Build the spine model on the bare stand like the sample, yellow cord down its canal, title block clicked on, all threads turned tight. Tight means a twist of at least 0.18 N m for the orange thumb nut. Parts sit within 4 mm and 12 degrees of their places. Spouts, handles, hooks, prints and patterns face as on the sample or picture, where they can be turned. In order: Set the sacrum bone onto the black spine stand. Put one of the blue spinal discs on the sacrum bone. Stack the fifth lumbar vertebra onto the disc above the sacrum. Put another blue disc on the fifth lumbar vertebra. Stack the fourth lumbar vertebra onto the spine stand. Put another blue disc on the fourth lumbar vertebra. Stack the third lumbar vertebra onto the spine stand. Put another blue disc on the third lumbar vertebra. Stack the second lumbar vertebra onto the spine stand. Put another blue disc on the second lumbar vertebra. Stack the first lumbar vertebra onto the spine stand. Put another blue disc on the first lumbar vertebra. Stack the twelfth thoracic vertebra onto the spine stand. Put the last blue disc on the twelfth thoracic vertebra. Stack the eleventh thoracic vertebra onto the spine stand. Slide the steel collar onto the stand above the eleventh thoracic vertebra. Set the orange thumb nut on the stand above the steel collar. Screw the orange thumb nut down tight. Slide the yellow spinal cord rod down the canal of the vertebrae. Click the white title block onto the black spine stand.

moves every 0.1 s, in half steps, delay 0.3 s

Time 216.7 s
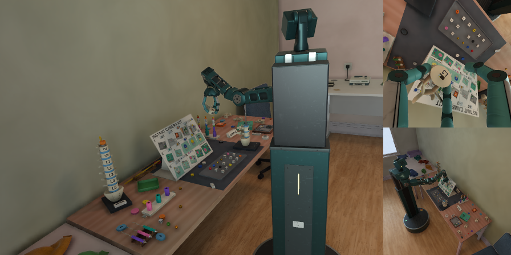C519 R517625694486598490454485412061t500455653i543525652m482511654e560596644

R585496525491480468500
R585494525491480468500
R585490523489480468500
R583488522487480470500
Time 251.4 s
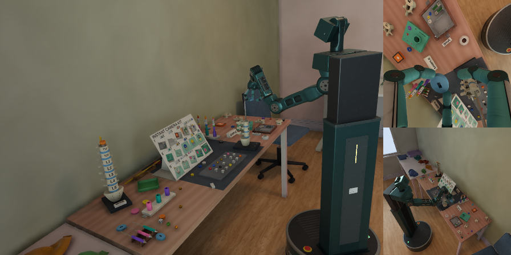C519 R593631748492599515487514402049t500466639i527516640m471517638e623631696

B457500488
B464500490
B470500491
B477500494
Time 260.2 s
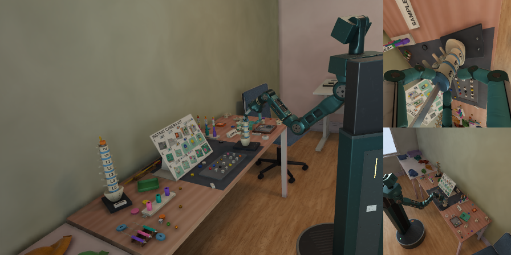C519 R577656712452587511517521404048t500467638i527516640m471516638e642651651

R500496500t500497503i503501504m498501504
R500488500t500496505i503502505m497502505
R500476500t500492510i508505509m493504511
R500470500t500493510i508504508m493504510
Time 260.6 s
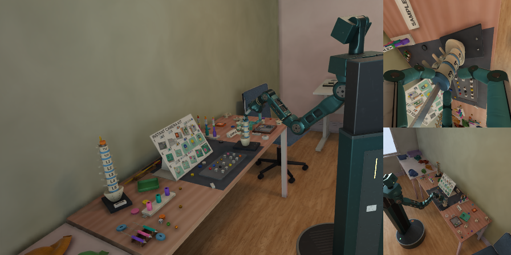C519 R577656712453587510517520403052t500465640i528516642m470517640e642651651

R500478500m495503507
hold
Ri501501501
Rt500499500
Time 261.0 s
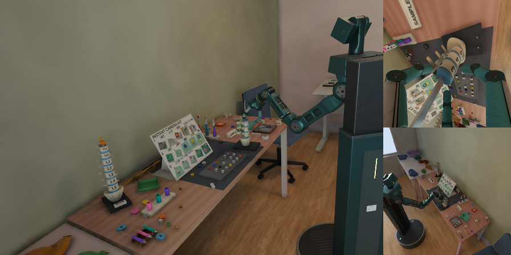C519 R577652712452587510516520404070t500457651i537521652m462522651e641649652

R504496495
R518486477498506504500
R537478455498512510500
R555478437495516517500
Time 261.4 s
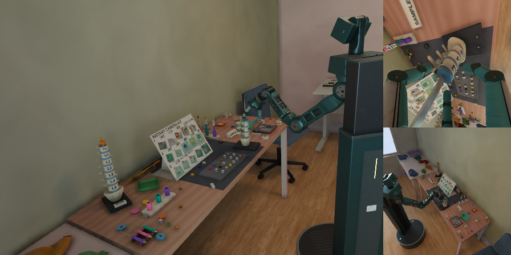C519 R577651712453587510517520403073t500456652i539522653m461522652e641648653

R565482430493520521500
R559482449490522524500
R547478477488522528500
R539474501487520529500
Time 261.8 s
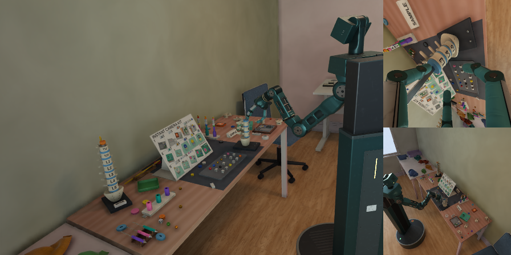C519 R585647702446583513506519402073t500455652i539522653m461522652e644654649

R533472514488520532500
R532472518488518532500
R530472517489518530500
R530470517489520530500
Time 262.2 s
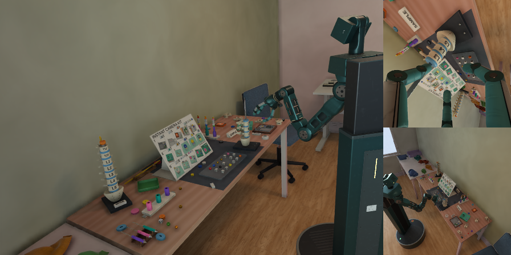C519 R594642698432572517487511401073t500455652i539522653m461522652e651660645

R530470517491520531500
R530472517490520533500
R530472517488520532500
R530472517489520530500
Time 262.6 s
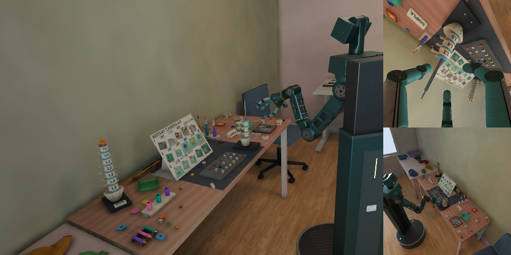C519 R600636702421557522473499404073t500455652i539522653m461522652e657661647

R528472516489520530500
R528472516491520531500
R527470518491520531500
R529472519490520533500
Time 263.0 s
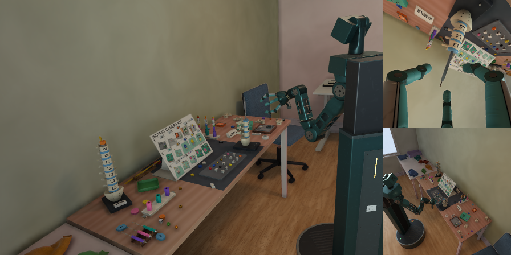C519 R606629706413540531461484409073t500455652i539522653m461522652e662663647

R528472516488518532500
R528472516489518530500
R528470516491520531500
R528472516491520531500
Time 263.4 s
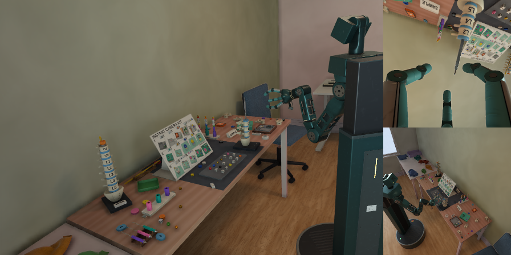C519 R612623710411522541454468417073t500455652i539522653m461522652e666664646

R528472516489520530500
R526472515488520532500
R526470515490520533500
R527470518491520531500
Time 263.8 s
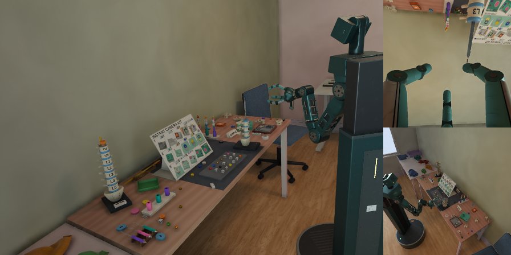C519 R618616713415505552452452426073t500455652i539522653m461522652e668665646

R527470518489520530500
R527472518489520530500
R526472515490520533500
R526470515490520533500
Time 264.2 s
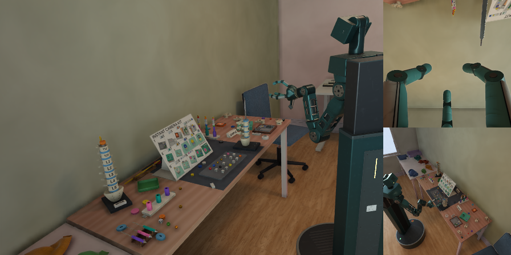C519 R624610717424491564455436437073t500455652i539522653m461522652e669665646

R526470515489520530500
R525470517489518530500
R525470517491520531500
R525470517491520531500
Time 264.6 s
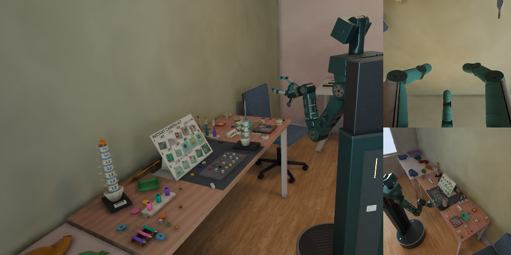C519 R630603721437480575463422449073t500455652i539522653m461522652e668664648

R523468517489520530500
R525468517488520532500
R525470517490520533500
R525470517491520531500
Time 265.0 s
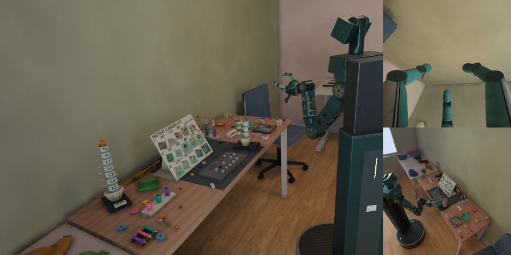C519 R635597725453474584475412459073t500455652i539522653m461522652e665661652

R524472515490518528500
R516482509494512519500
hold
hold
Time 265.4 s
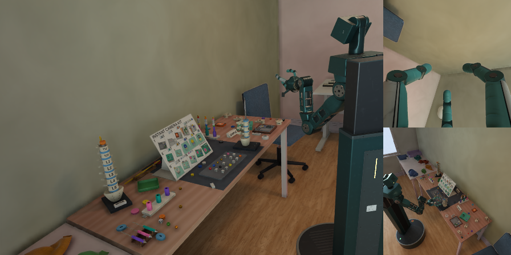C519 R641590728472472592491406468073t500455652i539522653m461522652e661656658

hold
Rt500493500i505503499m503498501
hold
Ri504502500
Rm504498500
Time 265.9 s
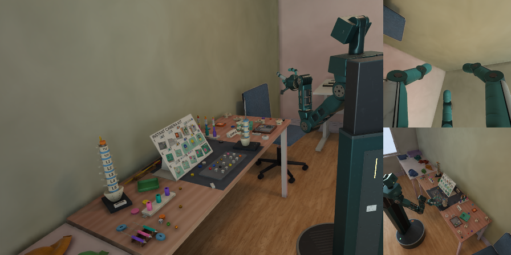C519 R643589729477472593496405470073t500455652i539522653m461522652e660653660

Rm504498500
Rm504498500
Rm504498500
Rm504498500
Rm504498500
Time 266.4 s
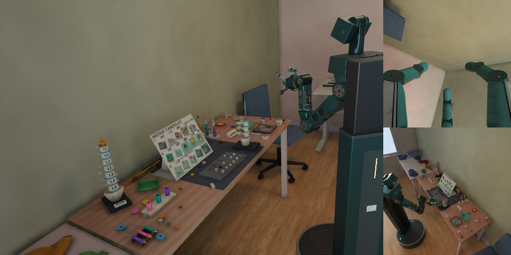C519 R643589729477472593495405470078t500448652i543525653m466520653e660653660

Rm504498500
Rm504498500
Rm504498500
Rm504498500
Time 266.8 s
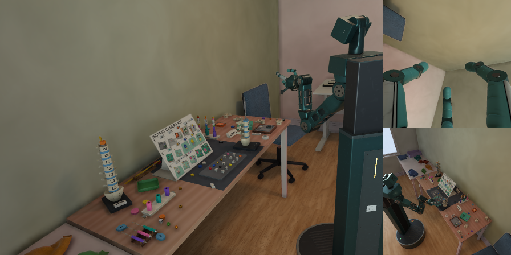C519 R643589729477472593495405470074t500448652i543525653m470517653e660653660

Rm504497499 B504500501
Rm505497499 B510500502
B518500504
B525500506
